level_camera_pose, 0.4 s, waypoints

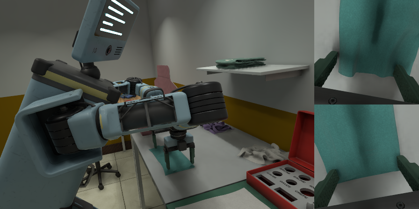R 54 443 748, 0 100 1, 96 0 26, 96. L -2 442 948, 0 100 0, -96 0 -27, 93. Base. Camera 466, -2 24 97, 100 10 0
R514611437500600501596500526096 L499611487500600500404500473093 B500500500

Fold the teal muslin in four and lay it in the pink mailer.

R513607437499600501598501520091 L500607487499600500402499478089 B501500500
